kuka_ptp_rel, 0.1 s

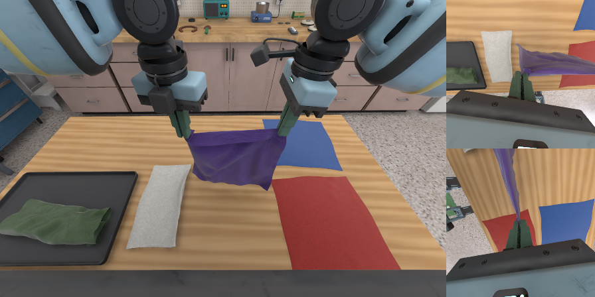R joints 117 35 -73 107 102 -103 -15, 442 -129 1111, -1 9 -100, 100 0 -1, 3. L joints 130 28 -89 104 109 -93 63, 438 84 1108, -1 -3 -100, -24 -97 3, 3. Torso joints 447. Base. Head 0 49. Camera 169 0 1358, 66 0 -75, 0 -100 0

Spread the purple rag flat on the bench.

R: PTP_REL {A1 0.15, A2 -0.16, A3 0.08, A4 -0.19, A5 0.13, A6 -0.14, A7 0.04}
R: GRIP(5.6)
L: PTP_REL {A1 0.15, A2 0.25, A3 -0.02, A4 -0.06, A5 0.35, A6 0.12, A7 2.92}
L: GRIP(5.5)
